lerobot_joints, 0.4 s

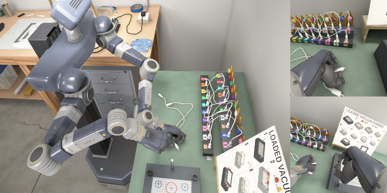R joints 91 87 -69 110 88 -72 34, 442 -352 258, 5 26 -97, 98 -17 0, 0, tips 18 36 106, 18 57 108, 6 44 75, -10 40 66, -22 39 60. L joints -27 63 -84 56 17 -77 136, 503 -227 16, 27 -42 -87, -84 -54 0, 17, tips 17 -25 106, 17 -69 108, 7 -43 74, -10 -40 66, -21 -39 60. Torso joints 553. Base. Camera 536 -780 1032, -19 64 -74, 98 16 -11
{"right_j1.pos": 90.8, "right_j2.pos": 86.9, "right_j3.pos": -69.0, "right_j4.pos": 109.7, "right_j5.pos": 87.5, "right_j6.pos": -71.7, "right_j7.pos": 34.1, "right_grip.pos": 0, "right_thumb_x.pos": 17.8, "right_thumb_y.pos": 36.3, "right_thumb_z.pos": 106.0, "right_index_x.pos": 18.4, "right_index_y.pos": 57.1, "right_index_z.pos": 107.9, "right_middle_x.pos": 6.4, "right_middle_y.pos": 43.6, "right_middle_z.pos": 74.5, "right_ring_x.pos": -9.9, "right_ring_y.pos": 40.0, "right_ring_z.pos": 65.7, "right_little_x.pos": -21.5, "right_little_y.pos": 39.2, "right_little_z.pos": 59.9, "left_j1.pos": -26.7, "left_j2.pos": 62.9, "left_j3.pos": -84.3, "left_j4.pos": 55.8, "left_j5.pos": 16.9, "left_j6.pos": -77.3, "left_j7.pos": 136.3, "left_grip.pos": 17, "left_thumb_x.pos": 17.1, "left_thumb_y.pos": -24.8, "left_thumb_z.pos": 106.1, "left_index_x.pos": 16.9, "left_index_y.pos": -69.2, "left_index_z.pos": 107.9, "left_middle_x.pos": 6.5, "left_middle_y.pos": -43.4, "left_middle_z.pos": 74.2, "left_ring_x.pos": -9.7, "left_ring_y.pos": -40.2, "left_ring_z.pos": 65.9, "left_little_x.pos": -21.4, "left_little_y.pos": -38.8, "left_little_z.pos": 59.6, "t1.pos": 553.0, "forward.pos": 0.0, "left.pos": 0.0, "turn_left.pos": 0.0}

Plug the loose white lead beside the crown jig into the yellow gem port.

{"right_j1.pos": 90.8, "right_j2.pos": 86.9, "right_j3.pos": -69.0, "right_j4.pos": 109.8, "right_j5.pos": 87.5, "right_j6.pos": -71.7, "right_j7.pos": 34.1, "right_grip.pos": 0, "right_thumb_x.pos": 17.8, "right_thumb_y.pos": 36.4, "right_thumb_z.pos": 106.0, "right_index_x.pos": 17.9, "right_index_y.pos": 57.0, "right_index_z.pos": 107.9, "right_middle_x.pos": 6.8, "right_middle_y.pos": 43.2, "right_middle_z.pos": 74.1, "right_ring_x.pos": -10.0, "right_ring_y.pos": 40.0, "right_ring_z.pos": 65.1, "right_little_x.pos": -21.3, "right_little_y.pos": 39.2, "right_little_z.pos": 60.1, "left_j1.pos": -27.4, "left_j2.pos": 61.3, "left_j3.pos": -84.5, "left_j4.pos": 53.6, "left_j5.pos": 15.7, "left_j6.pos": -75.3, "left_j7.pos": 137.2, "left_grip.pos": 9, "left_thumb_x.pos": 18.1, "left_thumb_y.pos": -29.8, "left_thumb_z.pos": 106.1, "left_index_x.pos": 18.3, "left_index_y.pos": -61.9, "left_index_z.pos": 108.0, "left_middle_x.pos": 6.5, "left_middle_y.pos": -43.4, "left_middle_z.pos": 74.3, "left_ring_x.pos": -9.7, "left_ring_y.pos": -40.2, "left_ring_z.pos": 66.1, "left_little_x.pos": -21.2, "left_little_y.pos": -38.8, "left_little_z.pos": 59.6, "t1.pos": 553.0, "forward.pos": 0.0, "left.pos": 0.0, "turn_left.pos": 0.0}
